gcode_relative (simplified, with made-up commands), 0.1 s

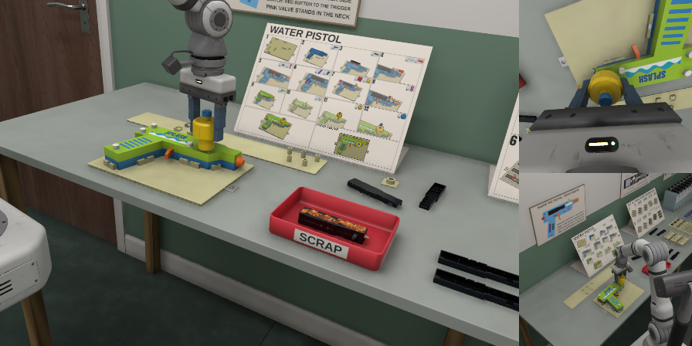R 499 -144 78, 0 0 -100, 4 100 0, 56. Base. Camera -129 -692 397, 75 49 -44, 57 -82 8

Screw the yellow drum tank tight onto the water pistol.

G91 G1 X0.0 Y0.0 Z0.0 A0.0 B0.0 C0.0 S43.7
